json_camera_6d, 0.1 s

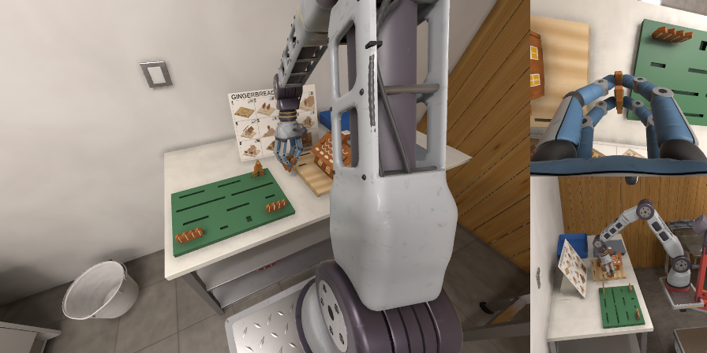R 88 -59 666, 8 89 45, -85 30 -44, 3, tips 19 -9 146, 18 10 146, -18 10 146, -18 -9 147. Base. Camera 531, 0 -72 -69
{"arm": {"position": [0.088, -0.059, 0.666], "rotation": [0.524, 0.351, -0.776, -0.848, 0.298, -0.438], "gripper": 0.003, "thumb": [0.019, -0.009, 0.146], "index": [0.018, 0.010, 0.146], "middle": [-0.018, 0.010, 0.146], "ring": [-0.018, -0.009, 0.147]}, "base": [0.000, 0.000, 0.000]}

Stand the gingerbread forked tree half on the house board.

{"arm": {"position": [0.095, -0.065, 0.673], "rotation": [0.637, 0.266, -0.724, -0.753, 0.415, -0.510], "gripper": 0.000, "thumb": [0.019, -0.001, 0.142], "index": [0.018, -0.002, 0.141], "middle": [-0.018, -0.002, 0.140], "ring": [-0.018, 0.006, 0.140]}, "base": [0.000, 0.000, 0.000]}
